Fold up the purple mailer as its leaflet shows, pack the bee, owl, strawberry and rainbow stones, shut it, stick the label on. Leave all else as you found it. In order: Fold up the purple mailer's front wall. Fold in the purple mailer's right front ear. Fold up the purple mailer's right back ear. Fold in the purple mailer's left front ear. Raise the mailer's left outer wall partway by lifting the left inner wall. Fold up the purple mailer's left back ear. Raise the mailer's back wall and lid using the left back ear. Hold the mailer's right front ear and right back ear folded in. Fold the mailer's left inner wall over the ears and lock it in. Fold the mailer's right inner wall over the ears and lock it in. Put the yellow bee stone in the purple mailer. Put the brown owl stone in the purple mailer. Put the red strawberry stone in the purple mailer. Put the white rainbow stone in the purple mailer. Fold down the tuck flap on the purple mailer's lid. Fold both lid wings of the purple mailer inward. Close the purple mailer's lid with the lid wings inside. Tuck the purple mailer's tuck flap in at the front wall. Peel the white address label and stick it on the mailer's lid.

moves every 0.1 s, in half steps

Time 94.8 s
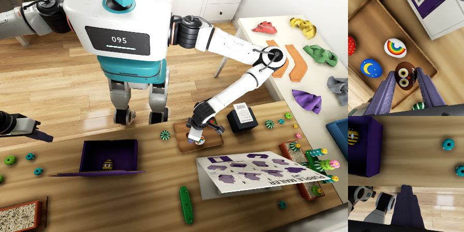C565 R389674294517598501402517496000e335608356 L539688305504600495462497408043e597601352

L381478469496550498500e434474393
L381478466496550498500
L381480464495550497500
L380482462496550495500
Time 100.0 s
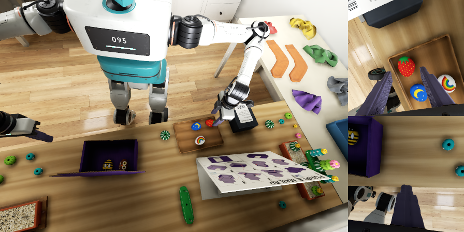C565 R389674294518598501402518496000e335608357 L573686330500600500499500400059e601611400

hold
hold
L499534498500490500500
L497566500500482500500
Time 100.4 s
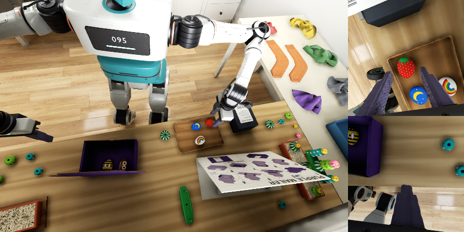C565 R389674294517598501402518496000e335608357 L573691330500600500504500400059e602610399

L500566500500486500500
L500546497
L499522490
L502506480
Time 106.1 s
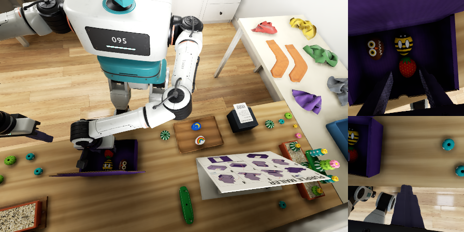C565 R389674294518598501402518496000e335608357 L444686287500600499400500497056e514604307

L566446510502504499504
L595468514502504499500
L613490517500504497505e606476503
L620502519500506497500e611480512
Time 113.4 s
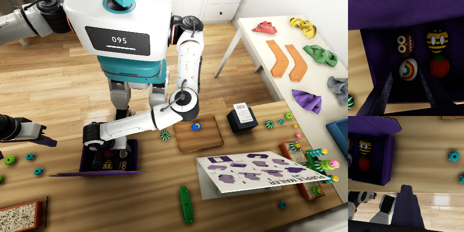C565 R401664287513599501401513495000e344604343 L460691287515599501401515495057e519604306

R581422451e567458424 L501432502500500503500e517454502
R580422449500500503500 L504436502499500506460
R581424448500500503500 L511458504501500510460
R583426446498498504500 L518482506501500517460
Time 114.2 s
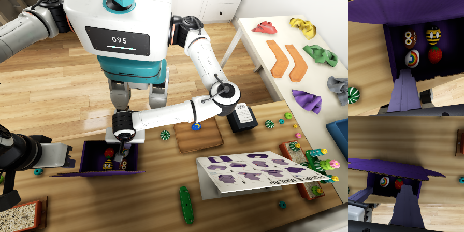C565 R437632264503600501400503494000e386586317 L469677291485599499401485494000e551598310

R549464462498498507500 L537496516500498528500
R520486483
L498500501501500502500
hold
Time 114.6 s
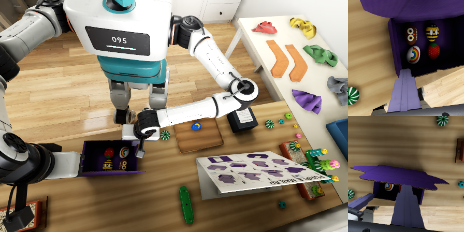C565 R443627259500600501400500493000e400582316 L473676293472596498404472493000e564601316

hold
hold
hold
hold
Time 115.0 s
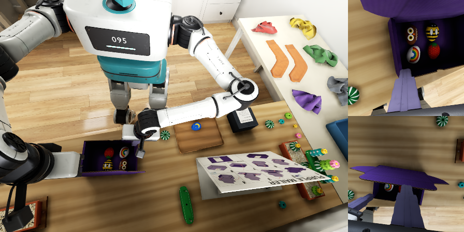C565 R443627259500600500400500493000e399582316 L474676293472596498404472493000e564601316

R498500501
hold
hold
hold
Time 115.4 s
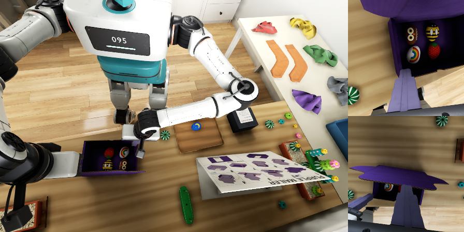C565 R443627259500600500400500493000e399582316 L474676293472596498404472493000e564601316

R500506500500502500500 L502524499500502500500
R499510498 L502544496
R499514498 L500544497500502500500
R498514501 L500530497
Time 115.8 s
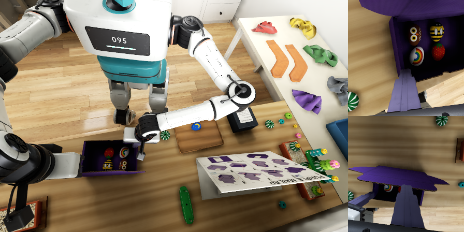C565 R443629259500600500400500494000e398583315 L474683292472596499404472495000e563605316

R498514501500502500500e493500501 L501524502
R498516501 L500520500
R498520504 L500514500
R499526508
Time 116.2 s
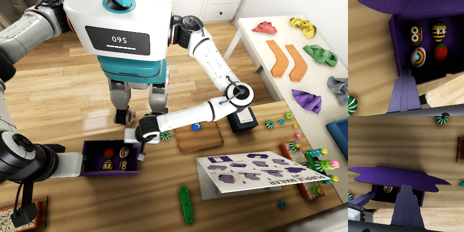C565 R443632260500600500400500495000e396584315 L474686292472596498404472495000e563606316

R500520518
R499512527
R498518535
R498528538
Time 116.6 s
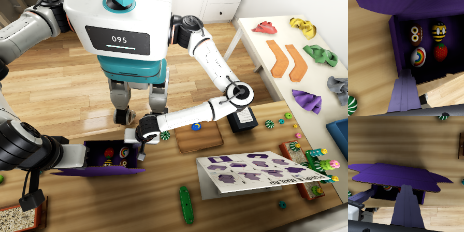C565 R443634265500600499400500495000e390586316 L474686292472596498404472495000e563606316

R498546538
R498564535
R499586527
R499604514
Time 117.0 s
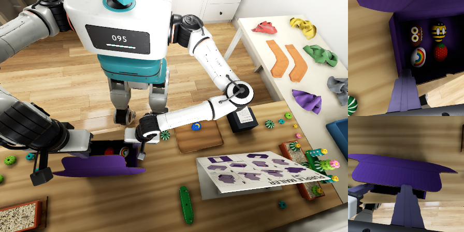C565 R442641274500600498400500495000e383590317 L474686292472596498404472495000e563606316

R500590500e490534498
R501562492e496524498
R502552480500500500500e506524495
R501544476
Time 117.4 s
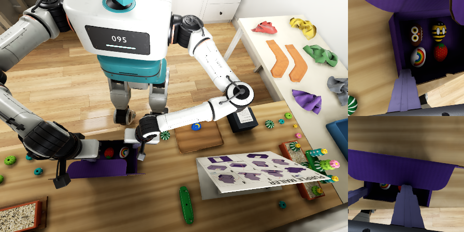C565 R442656272500600500400500495000e382596316 L474686292472596498404472495000e563606316

R500514503
R498476535
R499440545
R494422534 L503508500
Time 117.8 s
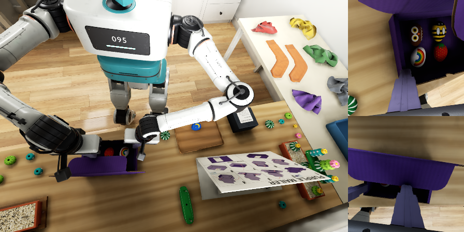C565 R442652277500600499400500495000e379595317 L474686292472596498404472495000e563606316

R473422515502500496500 L504486499
R449436498502500493500e461472522 L513460497
R426458486502500490500 L538446486
R413480476501500489510 L566446476
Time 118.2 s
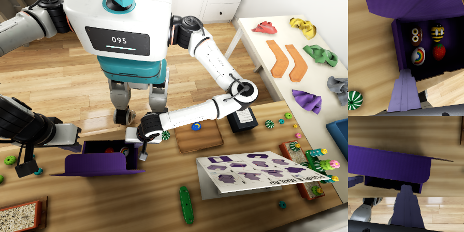C565 R432638278505600500400505495000e371590322 L478679291472596498404472495000e567603318

R410500471501500489507 L578454466
R412514466501500489514 L579458460500500500514e544476534
R421528464499500490500 L568464451500500497500e525478521
R431540464501500492524 L555468438500500497530
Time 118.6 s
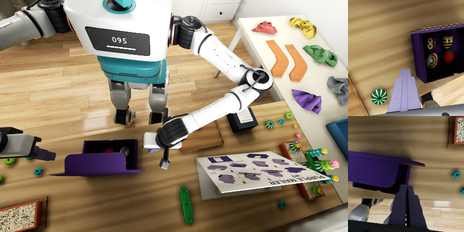C565 R413641270514599501401514495012e360594328 L494669283473596498404472495000e576599325

R440550462501500492500 L542476429500500497500
R445556462499500493511 L535480427502500496540
R446558464499500493500 L528480424501500494529
R446558464501500494511 L526482429
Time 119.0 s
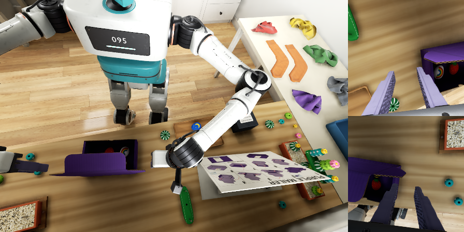C565 R401652262520598502402520494035e358601329 L503664267475597499403475495046e572598321

R448556463501502494500 L515490456
R452552464498502494500e506514492 L506498485
R469532479497500497500
R489510493
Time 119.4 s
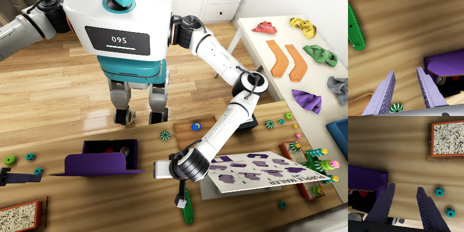C565 R391663255525597502403525495046e359604328 L505663261475597499403475495046e570597320

hold
hold
hold
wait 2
R502498499
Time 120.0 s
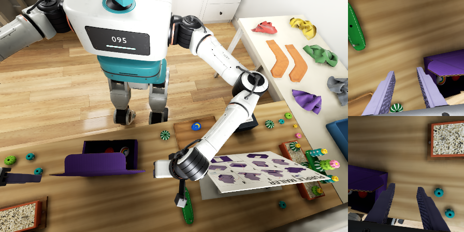C565 R391663255524597501403524495046e359604328 L505663261475597499403475495046e570597320

hold
hold
hold
R524502501500498500500 L478500505500498500500
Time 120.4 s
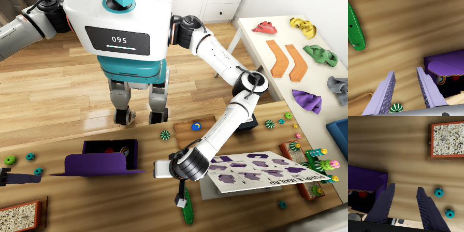C565 R392662255524597501403524495046e359604328 L505663261475597499403475494046e570597320

R545502504 L458500509
R540502511500498500500 L460500515
R524502519 L474500522
R514502530 L483500530
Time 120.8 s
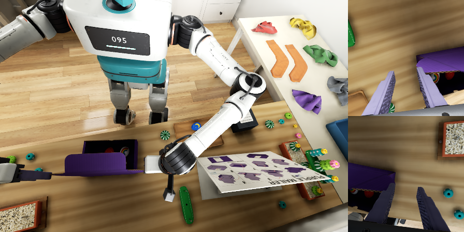C565 R399663258524597501403524494045e359605328 L497663265476597499403476494045e567597318

R514500538 L484500534
R523500543 L472500539500500500500
R536500543 L458500540
R550500539 L446500535e485494492
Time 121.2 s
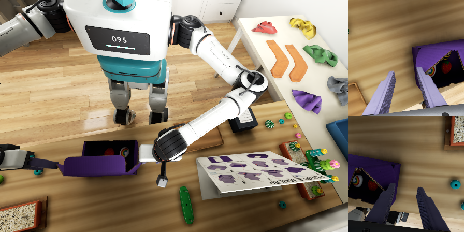C565 R404662268523597501403523494045e353606333 L492662273477597498403476493045e568596319

R554504530 L442504525e476492486
R554504518 L442504512e466494481
R546504506 L452504501
R503502497 L499502496
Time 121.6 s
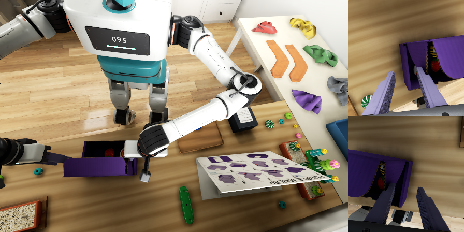C565 R413663271524597501403524493046e354606332 L481663276476597499403476494046e562595315

R455502490 L549502493
R434500477e489494509 L568500482
R441500461502504499513e506490492 L561500467501496502513
R482500447507524499500 L524500451507476502500
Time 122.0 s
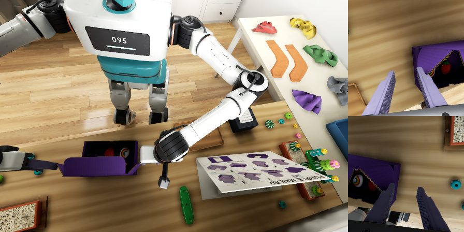C565 R401663264525597502403525497046e353605332 L494663270475597498404475490046e569596319

R525502443510542499524 L483502442513458503524
R554502450511548501500 L451502444513452503500
R566502463511546501500 L436502457510454502500
R571500485506530501500 L428500479506470501500e436490473
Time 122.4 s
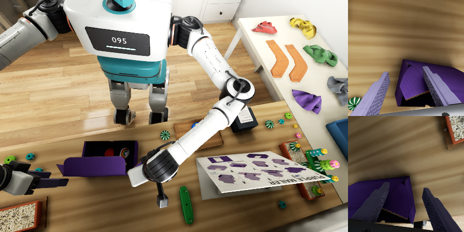C565 R413663255525597502408523531070e366605323 L483663260474597499413476457070e557597313

R568500503 L433500498
R542500509 L457498505
L486500502
hold
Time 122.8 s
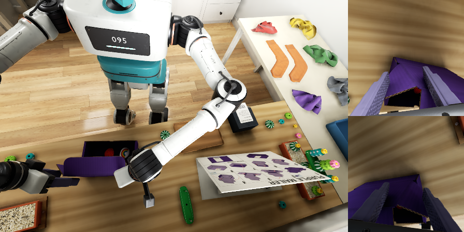C565 R421663256525597501409523533070e368605322 L476663260474597498414476455070e550596310

R500500500
R501500502502502499500 L500500500500498500500
R509500505504512499500 L490500501503492500500
R518500509506522501500 L480498501506486501500
R522500511506524501500 L475500505506480501500
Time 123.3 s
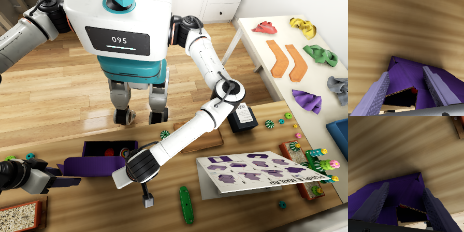C565 R422663258526597502412523541070e369605322 L474663260474597499417477450070e548595310

R525498511504518499500 L474500509506478501500
R526498507502510499500 L472500507
R525498505502506499500 L474500503
R517498504 L483500501
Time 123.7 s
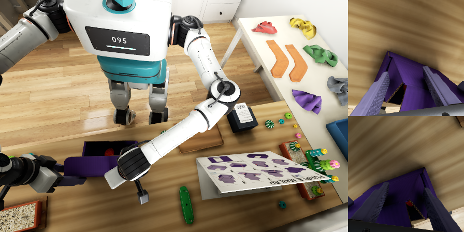C565 R427663259526597501416522550070e369605321 L469663261475597499422479441070e545595309

R507498502500500500500
hold
hold
R503506519499496498500e485498507 L497506518498504501500
